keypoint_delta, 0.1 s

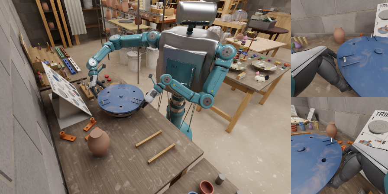R -276 608 806, 53 83 -18, -33 0 -94, 62, tips 13 -7 122, 15 97 126, 6 43 75. L -9 611 713, -53 83 18, 31 -1 95, 63, tips 12 8 122, 16 -97 126, 6 -44 74. Base. Camera 706, 2 61 79, 100 -3 0

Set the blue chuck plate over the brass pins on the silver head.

R505506495499500498504500505t506500501i503499500m500500500 L497505502498500497501500505t507500500i503501500m500500501
